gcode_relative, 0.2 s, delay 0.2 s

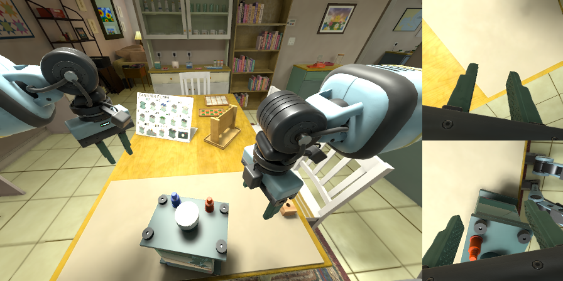R 340 -132 306, 1 0 -100, -96 -26 -1, 74. L 469 215 351, 0 0 -100, -70 71 0, 35. Base. Camera 172 -8 619, 78 -7 -62, -9 -100 0

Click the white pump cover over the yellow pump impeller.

M2
